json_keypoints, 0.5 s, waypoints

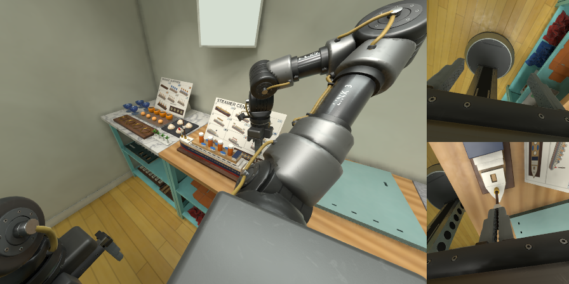R 131 -562 184, -15 2 -99, -16 -99 1, 5. L 317 -20 189, 0 0 -100, 0 -100 0, 110. Base. Head -63 35. Camera 90 -79 552, 37 -73 -58, -89 -45 0
{"right": {"points": [149.2, -564.1, 302.9, 133.1, -549.6, 184.2, 129.2, -574.3, 184.3]}, "left": {"points": [316.5, -20.2, 309.2, 316.6, -85.1, 189.2, 316.4, 44.9, 189.2]}, "base": [0.0, 0.0, 0.000], "head": [-1.099, 0.619]}

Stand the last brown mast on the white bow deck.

{"right": {"points": [147.9, -564.1, 293.6, 131.5, -552.2, 174.9, 128.4, -572.0, 175.1]}, "left": {"points": [316.5, -20.2, 309.2, 316.6, -85.2, 189.2, 316.4, 44.8, 189.2]}, "base": [-0.1, 0.0, 0.000]}
